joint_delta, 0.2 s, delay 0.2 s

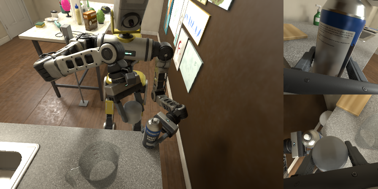R joints 93 10 -65 89 -105 89 32, 491 69 1125, 38 36 -85, 69 -72 0, 64. L joints 7 1 15 114 -108 71 -55, 490 148 973, 65 -75 -8, -75 -66 0, 65. Torso joints 399. Camera 790 66 1496, -73 6 -68, -1 100 10

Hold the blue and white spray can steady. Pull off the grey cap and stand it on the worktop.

R448664517629503503510490 L501501499501496502504490
